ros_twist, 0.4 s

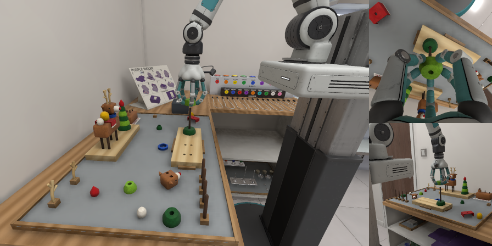R 453 -23 1055, 1 0 -100, 47 88 1, 45, tips 0 -29 146, 28 -9 146, 18 26 146, -19 25 146, -29 -10 146. Base. Camera 444 677 1249, 4 -92 -39, -100 -6 3

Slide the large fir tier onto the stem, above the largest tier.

twist: {linear: {x: -0.002, y: -0.005, z: -0.012}, angular: {x: 0.00, y: 0.00, z: 0.00}}
gripper: {position: 0.031}
thumb: {thumb_x: 0.000, thumb_y: 0.000, thumb_z: 0.000}
index: {index_x: 0.002, index_y: -0.002, index_z: 0.003}
middle: {middle_x: 0.000, middle_y: 0.000, middle_z: 0.000}
ring: {ring_x: 0.000, ring_y: 0.000, ring_z: 0.000}
little: {little_x: 0.000, little_y: 0.002, little_z: 0.000}
cmd_vel: {linear: {x: 0.000, y: 0.000}, angular: {z: 0.000}}
